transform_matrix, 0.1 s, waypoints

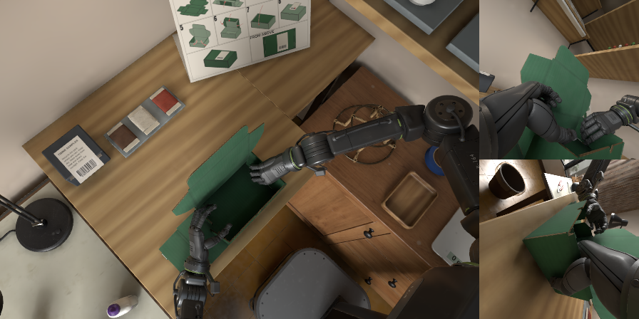R 537 -103 23, 50 -6 -86, 3 100 -5, 16, tips 12 28 103, 18 58 105, 4 56 105, -11 54 102, -23 54 92. L 523 83 84, 1 -99 -13, -87 6 -49, 54, tips 15 -6 105, 18 -72 105, 3 -72 105, -10 -73 102, -18 -55 91. Base. Camera 442 169 943, 17 -26 -95, -72 -69 6
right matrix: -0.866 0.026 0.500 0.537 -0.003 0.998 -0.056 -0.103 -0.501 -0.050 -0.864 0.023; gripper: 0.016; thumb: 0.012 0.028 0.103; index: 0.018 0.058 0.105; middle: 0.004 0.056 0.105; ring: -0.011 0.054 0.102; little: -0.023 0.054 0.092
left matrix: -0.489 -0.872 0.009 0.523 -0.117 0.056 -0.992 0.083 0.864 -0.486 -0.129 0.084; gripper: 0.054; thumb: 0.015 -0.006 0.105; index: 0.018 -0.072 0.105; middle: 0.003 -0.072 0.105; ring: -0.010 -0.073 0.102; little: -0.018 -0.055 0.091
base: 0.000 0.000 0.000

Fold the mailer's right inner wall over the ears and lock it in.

right matrix: -0.868 0.029 0.495 0.538 0.000 0.998 -0.058 -0.104 -0.496 -0.050 -0.867 0.021; gripper: 0.000; thumb: 0.016 0.051 0.094; index: 0.017 0.042 0.100; middle: 0.004 0.047 0.102; ring: -0.011 0.050 0.101
left matrix: -0.487 -0.873 0.008 0.524 -0.112 0.054 -0.992 0.083 0.866 -0.484 -0.124 0.079; gripper: 0.057; thumb: 0.008 -0.003 0.104; middle: 0.003 -0.073 0.105; ring: -0.011 -0.073 0.102; little: -0.022 -0.053 0.092
